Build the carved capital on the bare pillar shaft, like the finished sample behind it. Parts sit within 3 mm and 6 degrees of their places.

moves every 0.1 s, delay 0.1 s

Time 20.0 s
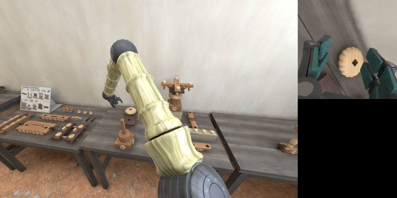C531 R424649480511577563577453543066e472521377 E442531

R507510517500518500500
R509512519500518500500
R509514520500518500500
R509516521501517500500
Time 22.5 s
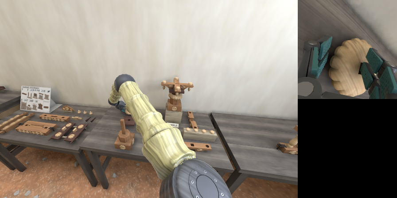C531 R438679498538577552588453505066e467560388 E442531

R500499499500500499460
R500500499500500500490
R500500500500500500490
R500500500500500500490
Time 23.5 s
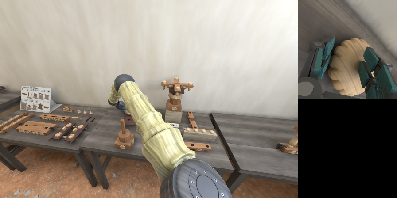C531 R438678498538576552588453504055e467558388 E442531

R493467484500495500500
R489465471500490499500
R484467461500485499500e495444479
R482473455500483499500e492446474
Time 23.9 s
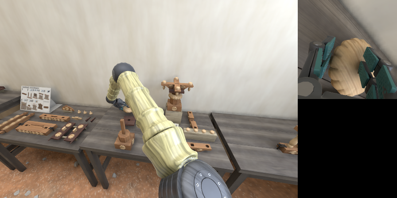C531 R434665487530576557587453517055e467538382 E442531

R480478451500482499500e489451471
R480483449499482499500e487457469
R480486448499482499500
R479489448500481500500
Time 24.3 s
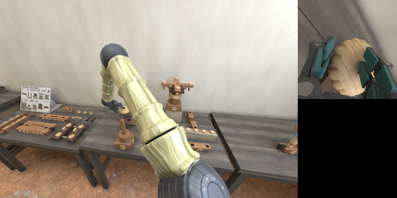C531 R425657466513576563578453541055e461518368 E442531

R479491448500481500500
R480493447500482499500
R479495447500482499500
R479498448500482500500
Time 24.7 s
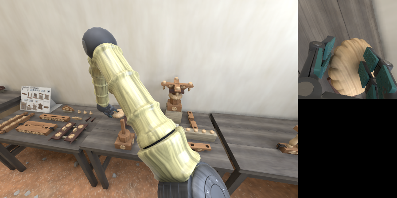C531 R417654446497576565565453559055e456509358 E442531

R479500448499482500500
R479501447499482500500
R478502447500482500500
R478503448501481500500
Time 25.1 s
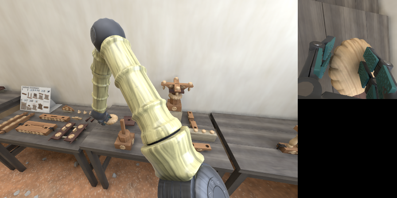C531 R408654422479576561547453575055e464502359 E442531

R478506448500481500500
R479509449500481500500e505507509
R479513449500481500500e501511510
R479515451500481500500e499515512
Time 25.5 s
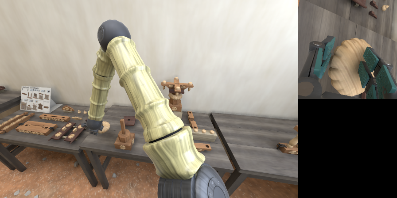C531 R398658400463576553524453585055e468503362 E442531

R482517456500482500500e497519513
R484520461500484501500e496521514
R487522469500487501500
R490522478500491500500
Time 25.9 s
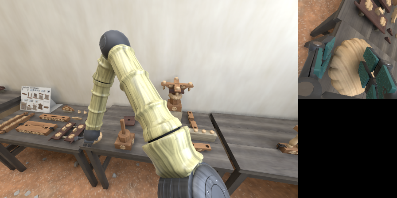C531 R391666381451576541501453588055e467510367 E442531

R494520487500495500500
R497518494
R499511498
hold
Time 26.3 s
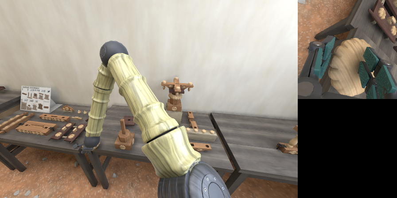C531 R389675376448577538495454588055e463519371 E442531

hold
hold
R500499500501500500500
R500500499
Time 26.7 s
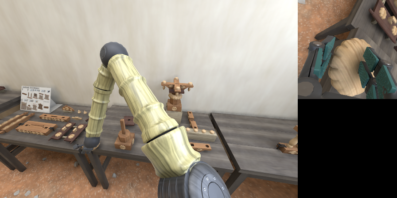C531 R388675376448577538496453588055e463520372 E442531

R500504497
R499508495
R499508496
R500506498
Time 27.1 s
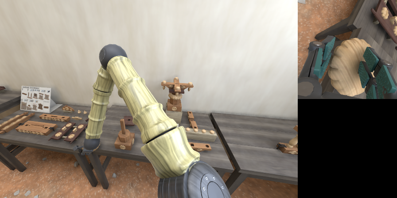C531 R388678374448576538496453588055e461523372 E442531

R501503499
R500501499500500500512
hold
hold
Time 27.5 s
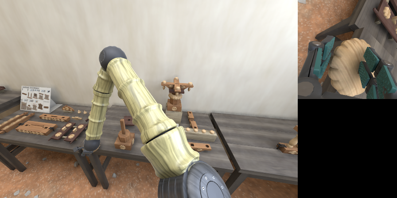C531 R388679374448577538496453588063e461524373 E442531

hold
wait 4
R501500500
hold
hold
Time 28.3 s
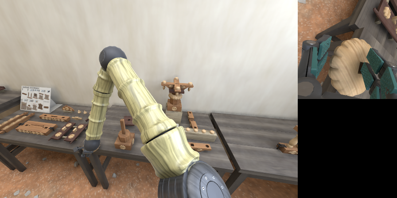C531 R388679374448577538496453588068e461524373 E442531

R500500500
hold
R500498499
R500490495e499490493
R501483490501501500500e498483489
R500483484504502502500e491486486
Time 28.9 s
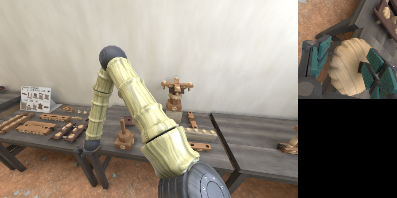C531 R388678373448577538496453588068e461523372 E442531

R498488481508504503494e480495483
R497496482511507503500e467504478
R497499485514509503500
R496500487516509503500
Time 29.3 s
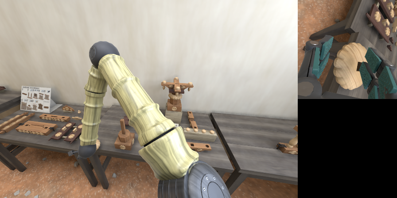C531 R388673366448570549503444583062e453520364 E442531

R497502488517510502500
R498504490516510500500
R498505492516510499500
R498505493516511498500
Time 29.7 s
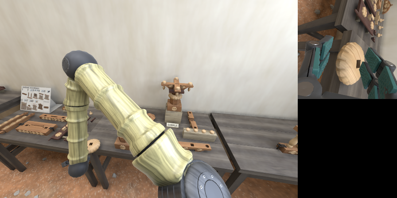C531 R387673361455555571515426566062e434527351 E442531

R498505492516511497500
R498505493515511496500
R499505495514511495500
R499506496513511494500
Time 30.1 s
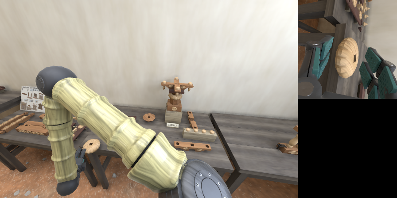C531 R386675359470538588520413544062e419538337 E442531

R499506496513511493500
R499505496511510494500
R500505497509509495500
R501504499507508495500
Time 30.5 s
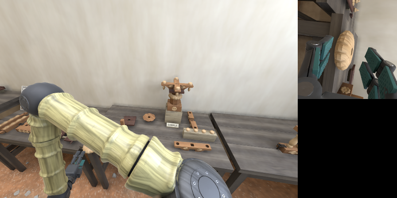C531 R385678357487522597517404524062e410549328 E442531

R500504500506507495500
R500504500506506495500
R500504500506506495500
R500504501506507495500
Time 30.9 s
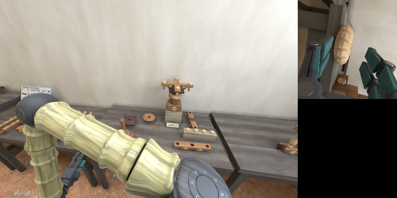C531 R386680357501512599510401512062e406558324 E442531

R500505502506507495500
R500505503505507495500
R501506504505506495500
R501506506504505496500
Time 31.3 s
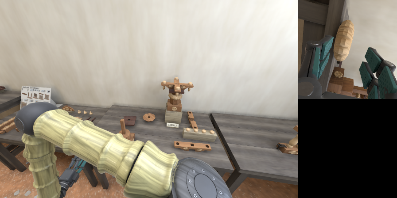C531 R386682358512503599503400503062e404565322 E442531

R502507507502504497500
R501504506
hold
hold
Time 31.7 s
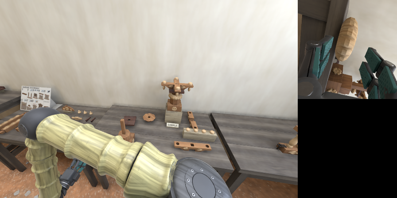C531 R386684360517500599500400500062e404569322 E442531

hold
R500502508
R501503517
R502502520
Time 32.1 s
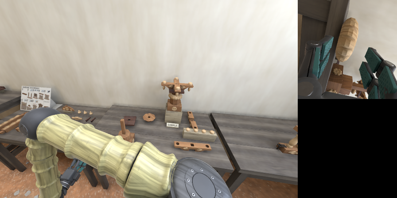C531 R386685362516500599500400500062e404569323 E442531

R503501519500499500500e502498504
R503500518e502498504
R502499515e503500507
R502500513
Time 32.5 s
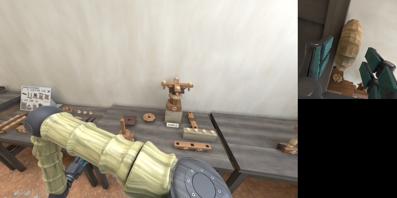C531 R387685371516499599500400499062e406569327 E442531

R502500510
R502499508
R501499506
R501500503
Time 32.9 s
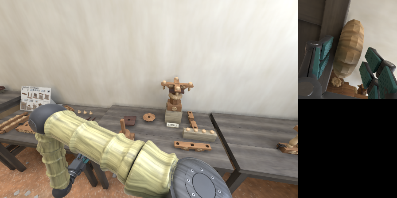C531 R388685375516499599500400499062e407568329 E442531

hold
R500500500500500500460
R500500500500500500460
R500500500500500500460
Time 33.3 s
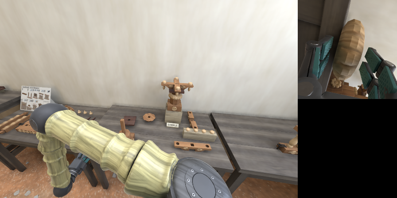C531 R388685376516500599500400500060e407568329 E442531

R500500500500500500460
R500500500500500500490
R500500500500500500490
R500500500500500500490
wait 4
R500491500
R501481501
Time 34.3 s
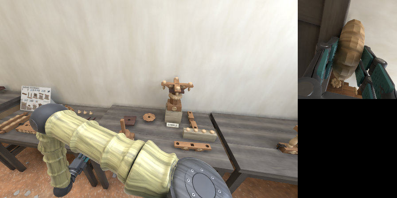C531 R388685376516500599500400500041e407567329 E442531

R503473506
R507469510
R512462511501502500500
R518455509
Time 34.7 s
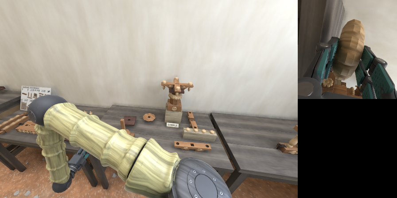C531 R390675378516500599500400500041e409558331 E442531

R522451506500503500500
R525451503501503500500
R527453500501504500500
R529454498501504500500
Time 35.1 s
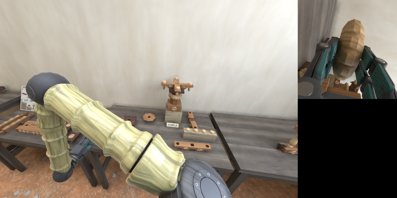C531 R400653381519500598500400500041e419533334 E442531

R530454496501504500500
R532455495501504500500e515455482
R533457494501504500500e511455470
R533458492501504499500e517459478
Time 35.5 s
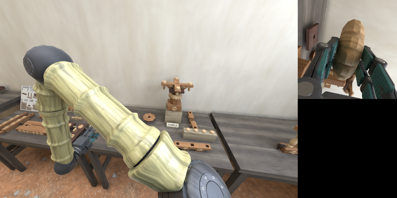C531 R412636379524501597500400501041e425518331 E442531

R536460492501504499500
R539463493501505500500
R539468491501505500500
R537476489501505500500
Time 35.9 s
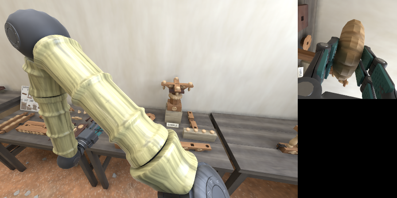C531 R430617376530501595500400501041e438497324 E442531

R533491490501505500500
R527505493501504499500
R516515497
R506517498501501500500
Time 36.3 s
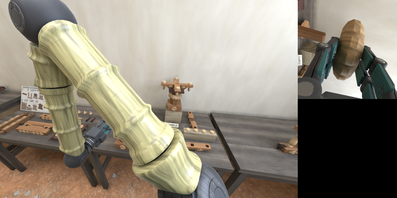C531 R443614372535500594500400500041e439496326 E442531

R501510498
hold
hold
R504500510
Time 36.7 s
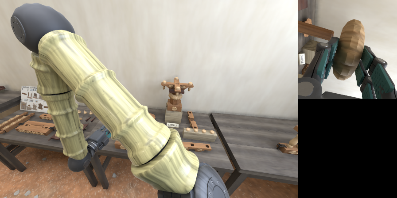C531 R444618372535500594500400500041e437499327 E442531

R507501520
R508502526
R509502525
R507503520
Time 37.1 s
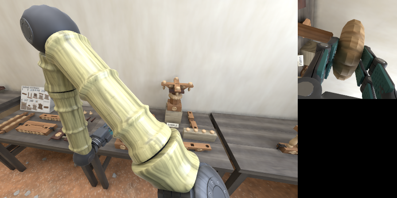C531 R447619380536500593500400500041e440500332 E442531

R504504514
R502506509500500500500
R502506505
R501506502
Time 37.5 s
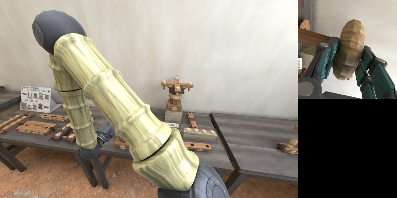C531 R449621386536500593500400500041e441501335 E442531

R500507500
R500507499
R500506499
R500504499
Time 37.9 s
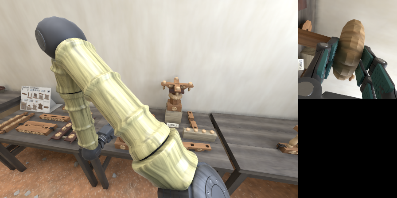C531 R449625387535500594500400500041e439505336 E442531

hold
hold
hold
R500510500
R500522500
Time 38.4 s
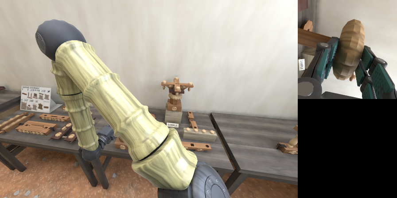C531 R449626387535500594500400500041e438505336 E442531

R500530500
R500532499
R500533499
R500531499
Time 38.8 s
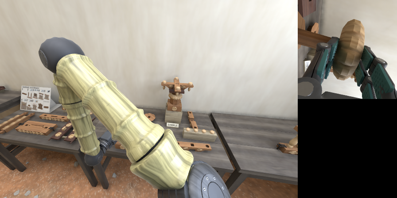C531 R449638387536500593500400500041e432517340 E442531

R500526500
R500520500
R501513499
R500509499
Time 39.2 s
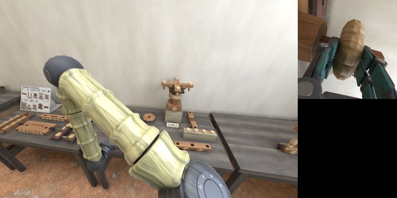C531 R449651387535500594500400500041e426531343 E442531

hold
R500501500500500500510
R501499499500500500505
R501499499
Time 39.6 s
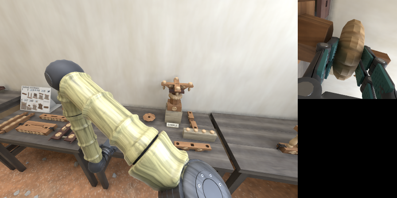C531 R449652387535500594500400500044e425532344 E442531

hold
R500499500
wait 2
R497499493
R495499486
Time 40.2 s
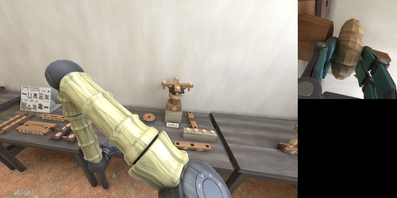C531 R449653387535500594500400500047e425532344 E442531

R494499483
R494499482e496501495
R493499481
R493498481
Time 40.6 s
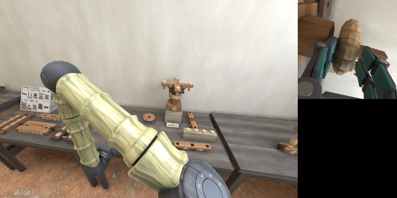C531 R447652379535500594500400500047e423533340 E442531

R492495480e488495477
R493489480e485488465
R492476478e493476467
R491464476
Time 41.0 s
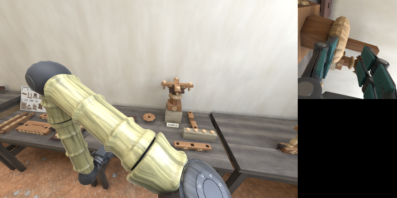C531 R444650372535500594500400500047e419530332 E442531

R492456477
R493451480
R493448481
R494449482
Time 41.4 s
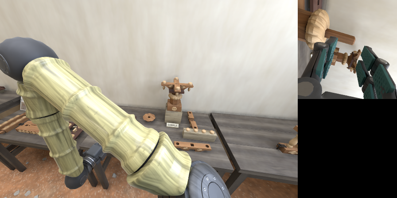C531 R440632362535500594500400500047e424512321 E442531

R495454485
R496460489
R497468492
R498477495e517482494
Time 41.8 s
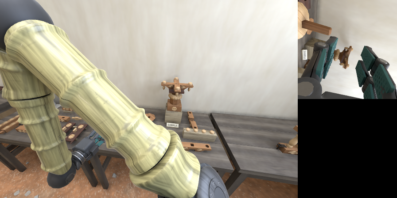C531 R438612355535501594500400501047e436493313 E442531

R498488498
hold
hold
hold
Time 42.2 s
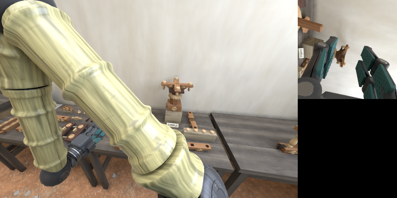C531 R437606354535500593500400500047e440488311 E442531

hold
B499500494
B497500484
B495500472
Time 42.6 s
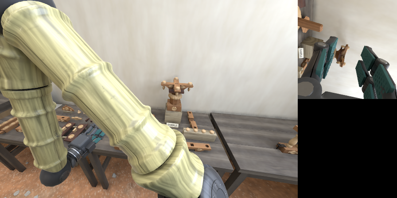C531 R437606354536500593500400500047e440488311 E442531

R503499500 B494500461
B492500452
R501500501 B490501443
B488501435
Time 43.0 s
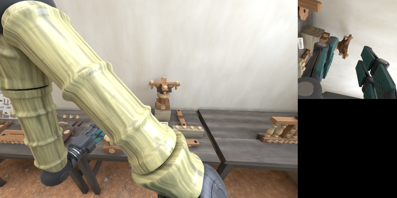C531 R437606354536500593500400500047e440488311 E442531

B487501430
B487501427
B487501423
B486501422
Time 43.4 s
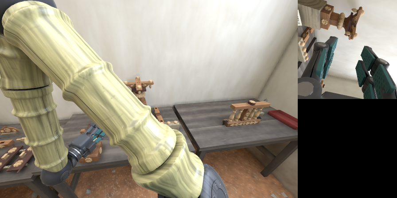C531 R437606354536500593500400500047e440488311 E442531

B486501424
R501499499 B487501427
B488501432
B489501438
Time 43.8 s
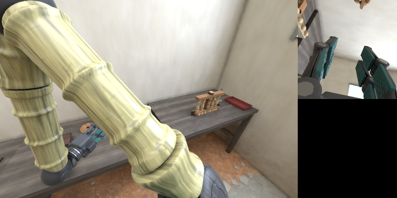C531 R437606354535500594500400500047e443488312 E442531

B491501446
B492501455
R498500499 B493501465
B496500476
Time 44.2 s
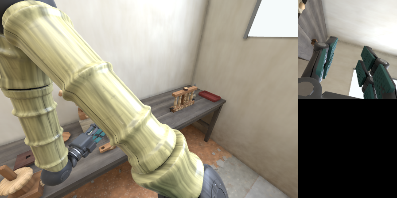C531 R437606354535500594500400500047e440488311 E442531

B498500487
R498500499
hold
hold
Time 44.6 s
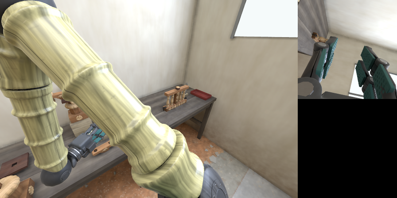C531 R437606354535500594500400500047e440488311 E442531

hold
hold
E508501
E531507
E564514
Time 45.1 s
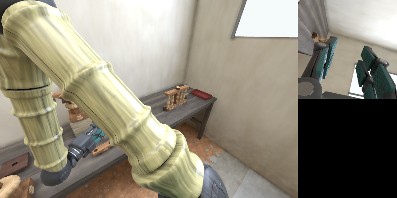C531 R439606355537500593500400500047e442488312 E443531

E596522
E619527
E626529
E617527
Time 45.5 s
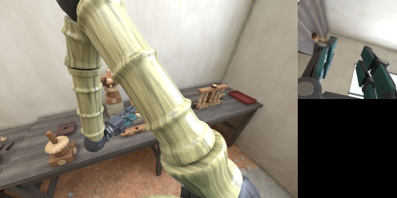C535 R486604368566500575500400500047e474486326 E462535

E592521
E556513
hold
hold
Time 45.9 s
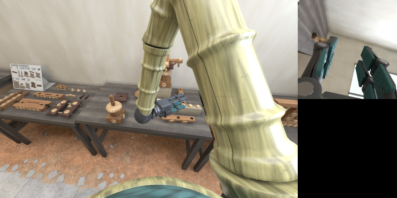C541 R550601360592500539500400500047e521483328 E488541

hold
hold
hold
hold
R492501509500497501500
